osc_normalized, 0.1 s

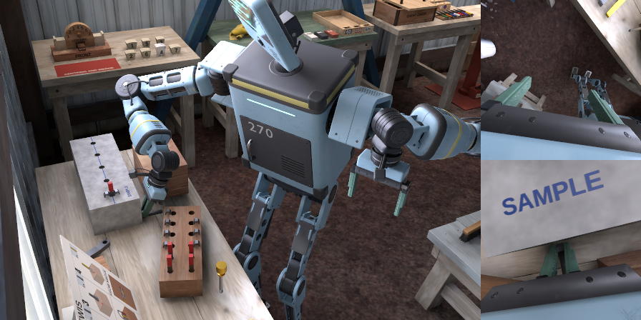R 396 -318 17, 35 -21 -91, -53 -85 0, 13. L 290 405 361, 0 0 -100, 0 -100 0, 110. Base. Camera 1240 649 1095, -68 -47 -56, -58 81 3

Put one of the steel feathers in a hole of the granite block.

[-0.002, 0.002, 0.027, 0.000, 0.000, 0.000, 1.00, 0.000, 0.000, 0.000, 0.000, 0.000, 0.000, -1.00, 0.000, 0.000, 0.000]
